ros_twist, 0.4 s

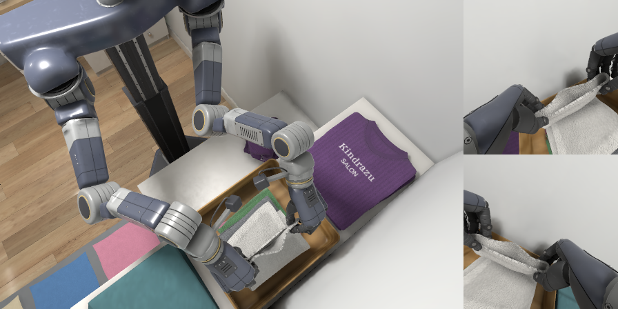R 693 -90 570, 11 26 -96, 99 2 11, 3, tips 14 35 124, 22 54 125, 4 52 124, -13 49 122, -28 50 109. L 690 55 568, 11 -26 -96, -99 0 -11, 1, tips 16 -37 125, 23 -52 126, 4 -53 126, -13 -47 122, -28 -49 109. Base. Camera 677 -123 1286, -30 22 -93, 59 80 0

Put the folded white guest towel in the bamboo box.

right_twist: {linear: {x: -0.058, y: -0.007, z: -0.069}, angular: {x: 0.01, y: -0.09, z: 0.03}}
right_gripper: {position: 0.000}
right_thumb: {thumb_x: 0.000, thumb_y: 0.000, thumb_z: 0.000}
right_index: {index_x: -0.001, index_y: -0.003, index_z: -0.001}
right_middle: {middle_x: 0.000, middle_y: 0.000, middle_z: 0.000}
right_ring: {ring_x: 0.000, ring_y: 0.000, ring_z: 0.000}
right_little: {little_x: 0.000, little_y: 0.000, little_z: 0.000}
left_twist: {linear: {x: -0.061, y: -0.006, z: -0.068}, angular: {x: 0.01, y: -0.08, z: 0.03}}
left_gripper: {position: 0.000}
left_thumb: {thumb_x: 0.000, thumb_y: 0.000, thumb_z: 0.000}
left_index: {index_x: 0.000, index_y: 0.000, index_z: 0.000}
left_middle: {middle_x: 0.000, middle_y: 0.000, middle_z: 0.000}
left_ring: {ring_x: 0.000, ring_y: 0.000, ring_z: 0.000}
left_little: {little_x: 0.000, little_y: 0.000, little_z: 0.000}
cmd_vel: {linear: {x: 0.000, y: 0.000}, angular: {z: 0.000}}
